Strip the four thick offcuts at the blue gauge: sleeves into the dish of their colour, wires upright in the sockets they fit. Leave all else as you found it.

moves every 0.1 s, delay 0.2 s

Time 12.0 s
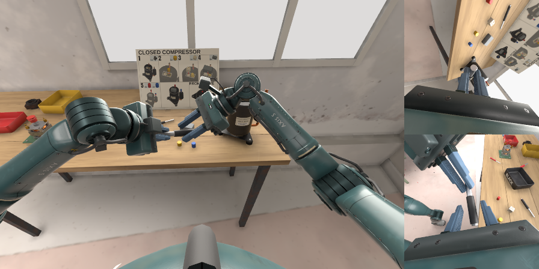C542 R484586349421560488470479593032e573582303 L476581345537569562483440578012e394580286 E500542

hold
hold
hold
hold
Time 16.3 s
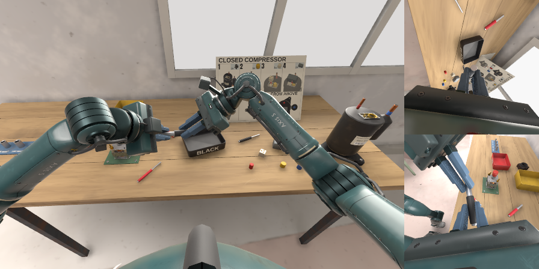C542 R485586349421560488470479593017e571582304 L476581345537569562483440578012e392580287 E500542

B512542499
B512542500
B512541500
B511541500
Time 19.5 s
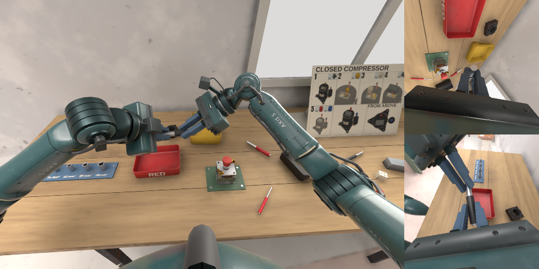C542 R485586349421560488470479593017e573582304 L476581345537569562483440578012e394580287 E500542

hold
hold
hold
R501500501 L499500500
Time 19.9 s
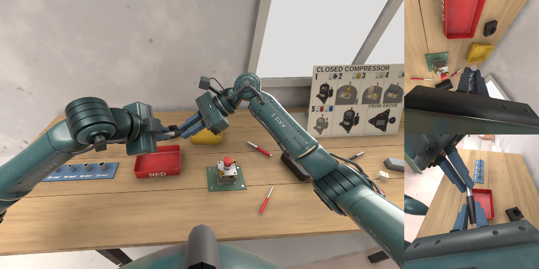C542 R485586349421560488470479593017e573582303 L476581345538569562483440578012e394580286 E500542

R503501501 L497499499
R507501502 L493499498
R512502504 L489498496
R519504508 L482497495
R520503507 L482496493
R522504507500501500500 L480497493
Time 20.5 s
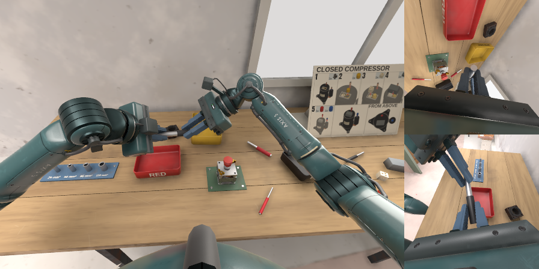C542 R489587351421560488470479593017e575582303 L471580344537569562483439578012e390578284 E500542

R525505508500502499500 L478496493501501501500
R529506508499505499500 L477497494502502504500
R532506506499509499500 L476499497503504506500
R534507504498513498500 L477500501505506509500
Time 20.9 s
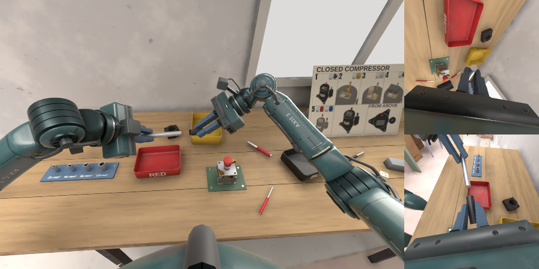C542 R499588354421561491473480594017e581582301 L463579341537569562486438577012e383574276 E500542

R536507503498516497500 L478502503506508512500
R538508502497518497500 L478503504507509514500
R539508502497519497500e528506475 L479504505508509514500
R538507502497520498500 L479504506508509515500
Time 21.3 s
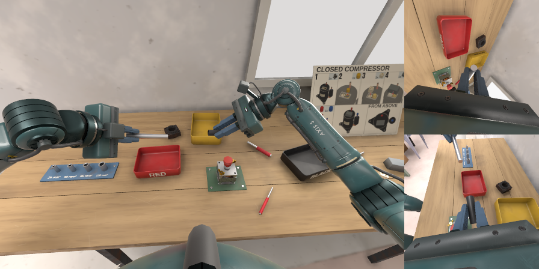C542 R514591355423564506494483598017e593584293 L453580342533569564504431572012e376568269 E500542

R538508502497520498500 L479504506507509516500
R539508502497519498500 L479504506506510516500
R539508502497519498500 L479504506506510516500
R539507501497520498500 L479503506506509516500
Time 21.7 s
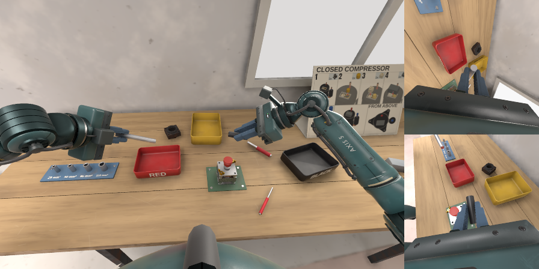C542 R530595356429567524522487597017e604586282 L445582344526569568529427562012e372563264 E500542

R539508501496520498500 L479503505506509516500
R540508501496519498500 L479503505505509516500
R539508501496519499500 L479504506504509516500
R539508501496520499500 L479504506504509517500
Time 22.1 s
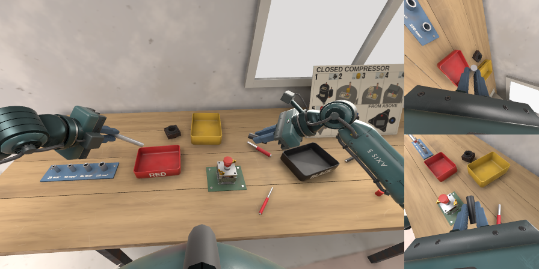C542 R549598357442571541551492586017e613583272 L435583347519568571556433549012e369558259 E500542

R539508501497520499500 L480503505504509517500
R540507501497519499500e512495480 L479504505504509517500
R540508500496519500500 L479504506503509517500
R540508500496520500500 L479504506502510517500
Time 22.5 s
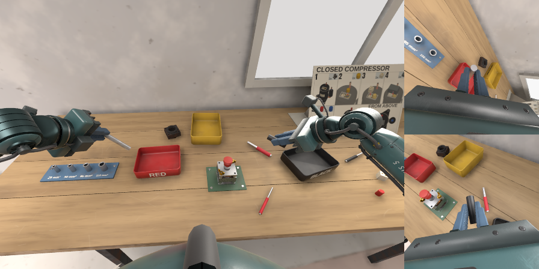C542 R564601357455573551570494571017e619581263 L427585349513568572574445538012e368555256 E500542

R539508500496520500500 L479503505502509517500
R538508500496519500500 L479503505502509517500
R537510500497518500500 L480503505502509517500
R530513500498515500500 L479504505501509517500
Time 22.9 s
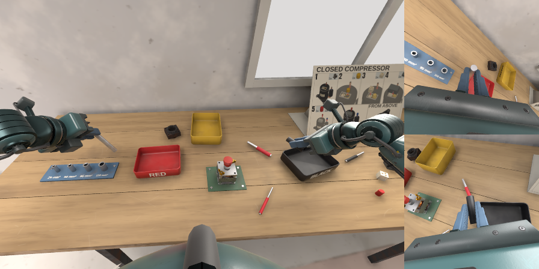C542 R580605357470576557588498548017e623577257 L419586352506568573590465525012e367552254 E500542

R523515500498511500500 L480504505500509517500
R513514500499506500500 L481506505500508516500
R506512500499503500500 L483508504500507514500
R502508500 L486511503500506511500
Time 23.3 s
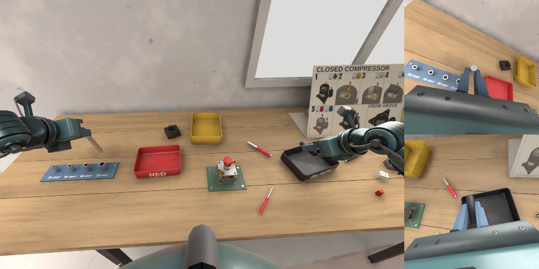C542 R590610357480578560594499533017e624577253 L410588354499567574598487513012e367550253 E500542

L491512502500504508500
R500500500 L495511501500502504500
L498509500
L500505500
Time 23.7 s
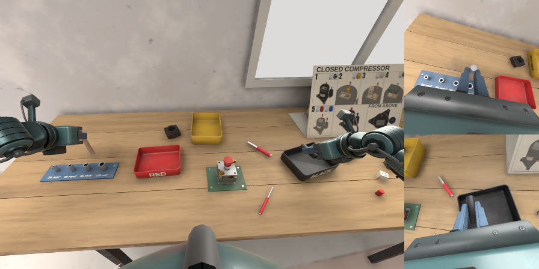C542 R591612357480578559595500532017e624578253 L406593355496567574600500506012e367550252 E500542

L501502500500500500500
hold
hold
R501504500 L502500499
R502510499501500500500 L504501498501500500500
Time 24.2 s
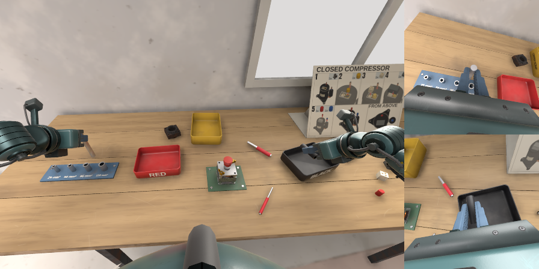C542 R591612357480578559595500532017e624578253 L406594355495567574600500506012e367551252 E500542

R503519498 L507502495
R503525498 L509504493502501500500
R502527499 L509506493
R501525499500500501500 L509507493502500500500
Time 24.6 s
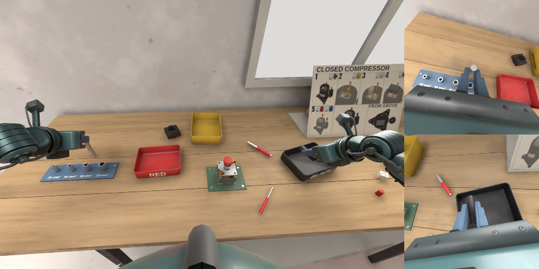C542 R592618356480578560595499532017e623579251 L408595354495566575600500506012e367551252 E500542

R500518500 L507508495
R501512500500501500513 L505509496501500500500
R500505500 L503509498
R500502500500500500500 L501510499
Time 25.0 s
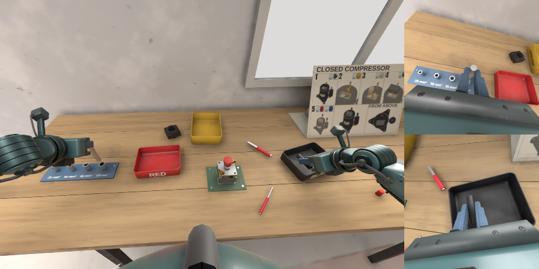C542 R592627356479577560595500532017e622582250 L411598351496564576600500506012e367552252 E500542

L500510500
L499509500
R500499500 L500508500
L500506500500500500500
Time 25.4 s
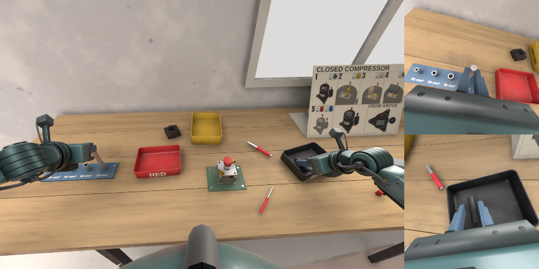C542 R592628356480577560595500532030e622583250 L412602351496564577600500506012e367554252 E500542

hold
hold
hold
R500496500 L501502500
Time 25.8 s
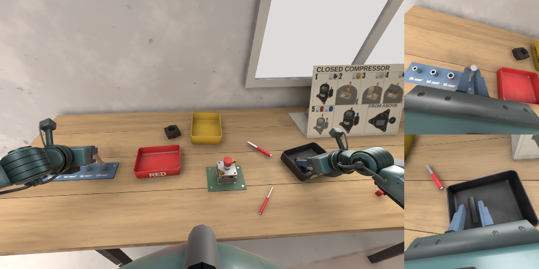C542 R592628356480577560595500532030e622582250 L412604351496564577600500506012e367554252 E500542

R500491499 L501504500
R499482499 L500508499
R497476497500501500503 L500510499
R493472493500504499500 L500510499
R487474487499508499500 L500507499499500499518
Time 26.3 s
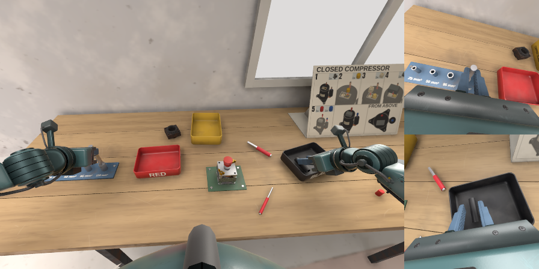C542 R592622356480577560595500532030e623580250 L412606351495564577600500506012e367555252 E500542

R479480481498512500500
R472488475498515500500 L501501499
R468495470498518500500 L500500500500500500500
R467498468498520501500
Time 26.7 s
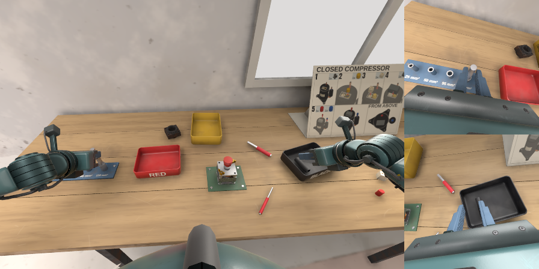C542 R585613350489579561598500519033e624580249 L412608351496564577600499506026e367556252 E500542

R466499467498520501500 L500496500
R465499468498520501500 L500492500
R467500470498519501500e472528518 L500485501
R469499472498518501500e482512527 L500479500
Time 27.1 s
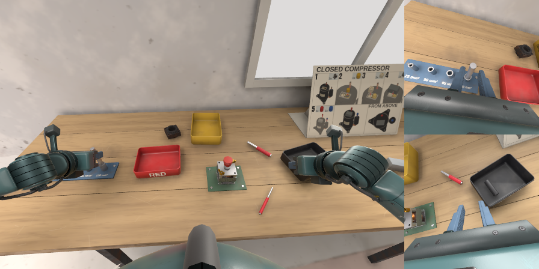C542 R571611336505580560600500492033e615591251 L412607351496564577600499506030e367555252 E500542

R470499472497517501500e494493539 L505474500500499499500
R472500473497516501500e496485546 L511472501500499498500
R473501475498515502500e494479551 L515474501500499497500
R476502480498511502500e498465554 L516480500500498496500
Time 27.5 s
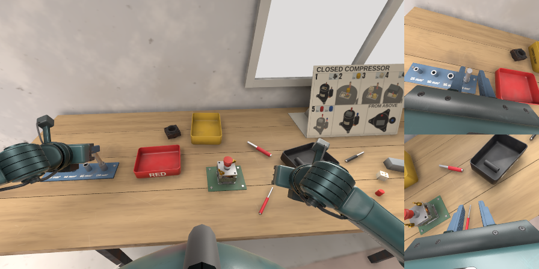C542 R557611324519582554594500467033e610592266 L413599351496564577600499507030e367553253 E500542

R483503484498508501500e500453553 L518486500500498496500
R489504487497508501500e497452547 L518489501500498496500
R489505488497508501500e490460541 L519490501501499495500
R488505488497507501500e484468535 L522489500501498494500
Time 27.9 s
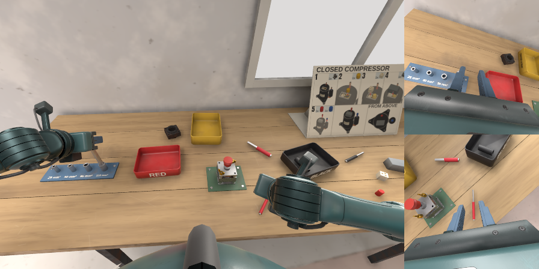C542 R549611316527582551588500453033e608576287 L420591351497565576599494509030e368556257 E500542

R487508486498507501500e479478529 L535487500500497492500
R488511487498508501500e478487523 L548484501499496489500
R492512492e484492515 L551484501499496489500
R496510497499502500500e492496507 L544486500500496490500
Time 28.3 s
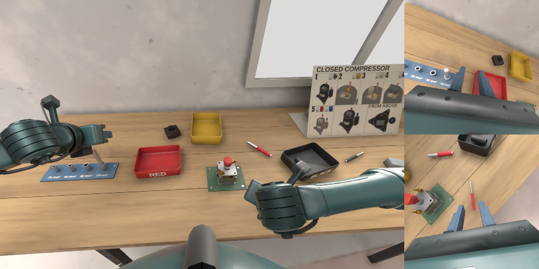C542 R544613311531583546583500444033e600566300 L432586351501564577598483512030e374564267 E500542

Re497499502 L533489500500497493500
R500502499 L522493500500498495500
L511497500
R500500500 L504499500
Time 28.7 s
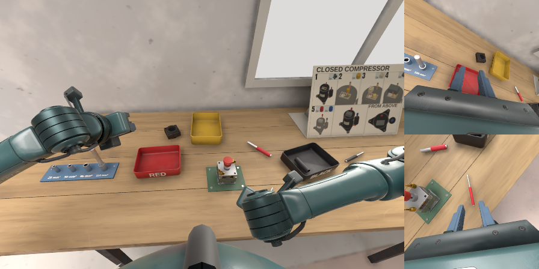C542 R542616310533584544581500441033e598565301 L449580351505564576594472518030e383571279 E500542

hold
hold
hold
hold
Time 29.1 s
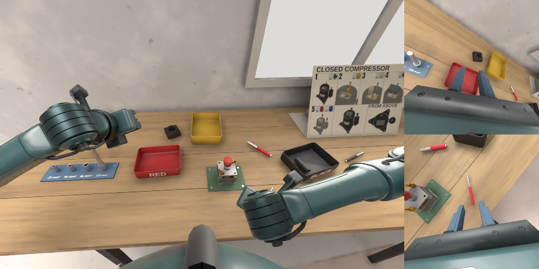C542 R542616310533584544581500441033e598565301 L450580351506564576594470518030e384572280 E500542

R501504502e501497501
R504508505e503493500
R507514510e506489500
R509518513e507486500
R510522515e506488500
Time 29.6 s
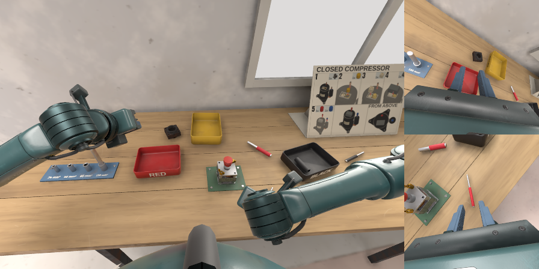C542 R544620312533584544581500441033e599562301 L450580351506564576594470518030e384572280 E500542

R510522515e507495497
R508519512e506500496
R506514509500500501500
R504509505
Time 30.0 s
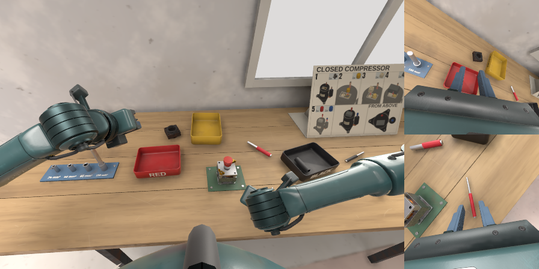C542 R548628318533584544581500441033e602560301 L450580351506564576594470518030e384572280 E500542

R502506503
hold
hold
R500500500500500500467
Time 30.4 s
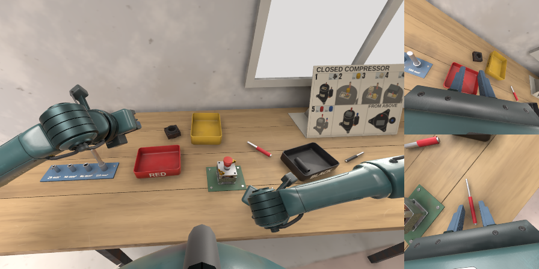C542 R549631319532584544581500441033e603560300 L450580351506564576594470518030e384572280 E500542

hold
hold
hold
hold
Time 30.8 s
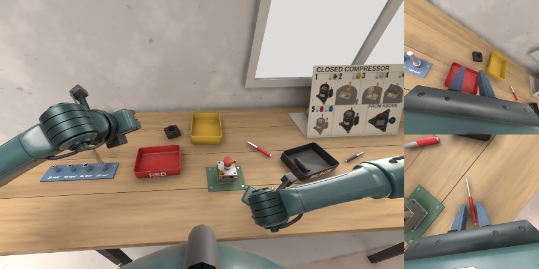C542 R549631319532584544581500441013e603560300 L450580351506564576594470518030e384572280 E500542

hold
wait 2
R500496500
R500491500
R499484500500498500500
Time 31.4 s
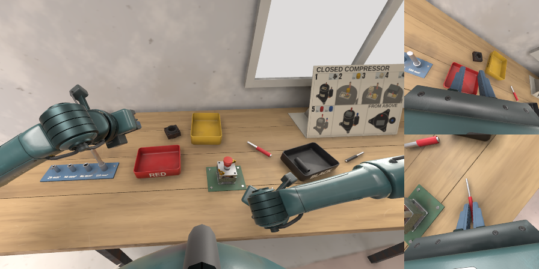C542 R549631319532584544581500441008e603560300 L450580351506564576594470518030e384572280 E500542

R498478501501495499500
R496473502501492498500
R494470503501488498500
R492469504501484498500e505477501
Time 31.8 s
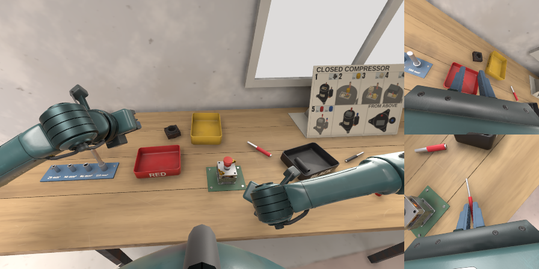C542 R548622320530583547584500446008e604556300 L450580351506564576594470518030e384572280 E500542

R491469505501482497500e505475501
R491470505501481497500e506476498
R490470505502481498500e508478495 L500500500500500499500
R489472505502480498500e508479494 L501499500500500497500
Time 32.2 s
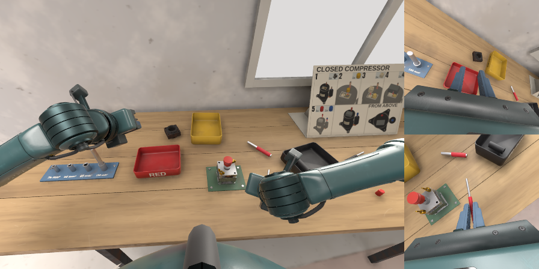C542 R545609322520582554595497469008e606546300 L450580351506564576594470518030e384572280 E500542

R486475506502480497500 L502499500499500495500
R482481508502481497500 L503499500498500491500
R477486511502481498500 L505499501497500487500
R473492512502480498500 L507498501496501484500
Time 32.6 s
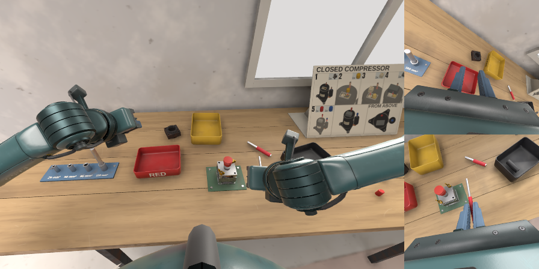C542 R539599324507580560600494496008e608539298 L451579351511565575591463518030e383572279 E500542

R471496513502480499500 L508497501495501482500
R469498514503481499500e490496508 L508497500494501482500
R468499514503481499500e489494509 L509497499492501482500
R468498513503480498500e490495508 L508498499491501482500
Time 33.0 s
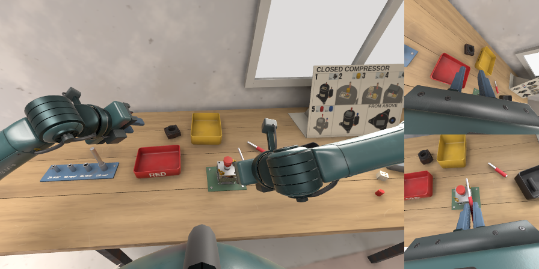C542 R527596330492578562597491524008e605536301 L455578351528565571580444521030e381572276 E500542

R470496513503480499500e490494507 L508497500490500482500e499500496
R470494512503481499500 L508497499489500484500
R470491512503481499500 L509496499488501484500
R470490511503481499500 L508498499487501485500
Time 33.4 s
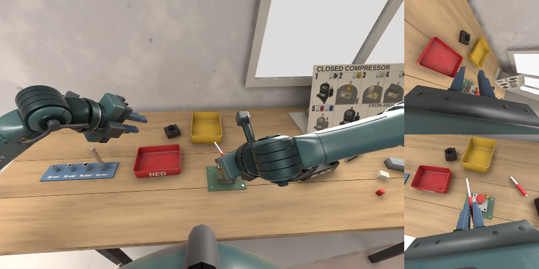C542 R514595336476576561586488550008e600534304 L458577351545566561564429530030e381573274 E500542

R470488512503480500500 L508497499486501486500
R470487511503480500500e491489504 L508497498485501487500
R471487511503481500500e490486504 L508497498484500488500
R472487510503481500500 L507497498483500490500
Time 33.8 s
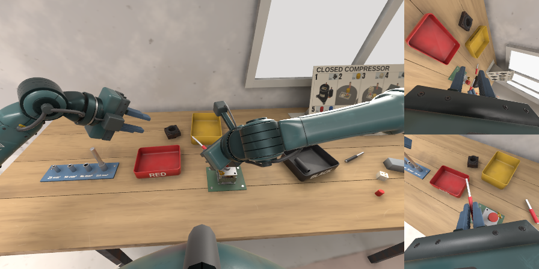C542 R501591340460574554568485571008e596531306 L461576350559566546549425544030e383574276 E500542

R473487510503481500500 L507497498483500491500
R476487509503482500500 L507497498483501492500
R479489507502485500500 L506497498484501493500
R485491505502489500500 L505498499488500496500
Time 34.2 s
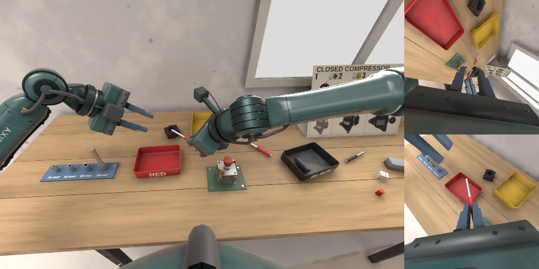C542 R490585345447572545547481586008e591525308 L464574349568567530539432562030e386574281 E500542

R491493503501493501500 L503499499491500498500
R496496502501497501500 L502500499495500499500
hold
hold
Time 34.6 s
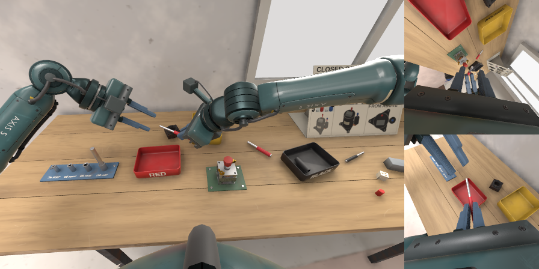C542 R486582346441571540537480591008e589523309 L466573349571567520537440571030e389574285 E500542

hold
L503501500
L506503501501500500500
L511506501
L514508501501501500500
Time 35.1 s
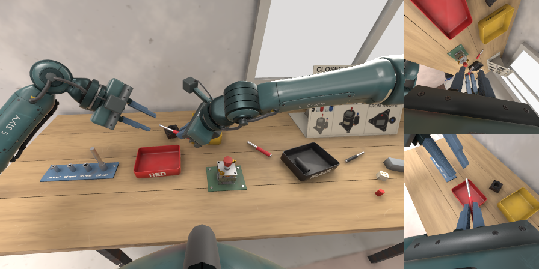C542 R486582346441571540537480591008e589523309 L467574349571567520537439571030e389574285 E500542

L516510502501501501500
L516511503501501501500
L514510503
L511509502
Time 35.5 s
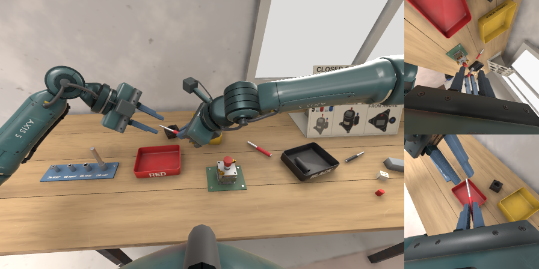C542 R486582346442571540537480590008e589523309 L472577350571567520538439569030e392577287 E500542

L507507501
L504504501
L502502501
hold
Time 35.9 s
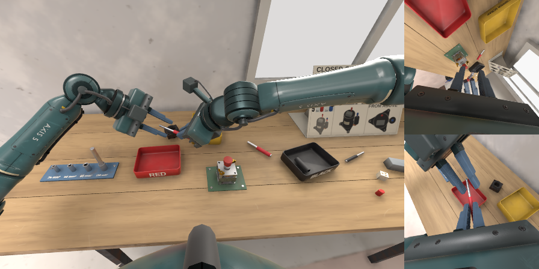C542 R486582346442571540537480590008e589523309 L476581350571567520538439569030e394578288 E500542

hold
L500500500500500500470
hold
hold
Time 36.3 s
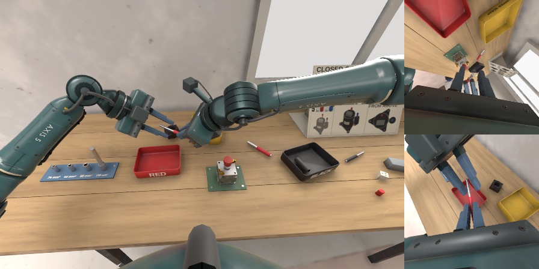C542 R486582346442571540537480590008e589523309 L477581351571567520538439569030e395578288 E500542

hold
hold
hold
hold
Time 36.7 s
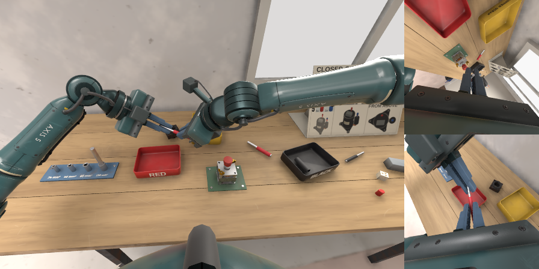C542 R486582346442571540537480590008e589523309 L477581351571567520538439569004e395578288 E500542

hold
R501501499 L498499501
R503501498 L497499501
R507502497 L493499503
R512503496499500499500e509497495 L488498505
R518505494e512498493 L481497508
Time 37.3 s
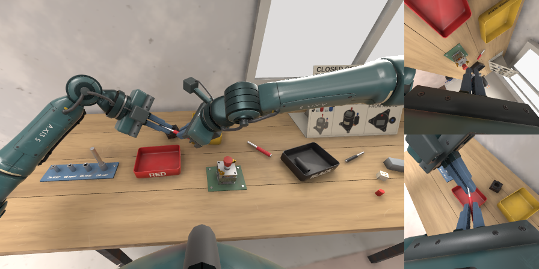C542 R486582346441570540537479590008e590524308 L477581350572567519539439569004e395578288 E500542

R519504492e517498491 L480495507
R519505493e516501491 L480496507
R517507494 L476496508
R507510498498502499500 L471496507
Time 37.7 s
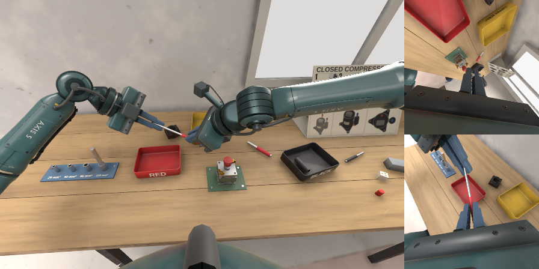C542 R493584343442571540537480591008e596524305 L469580353571567520538439569004e392576287 E500542

R493513502496504499500 L467497505501500500500
R476517509494507499500 L463498504503499501500
R463521513493508499500 L461499503505499502500
R456522516493509498500e446513524 L461499501508498504500
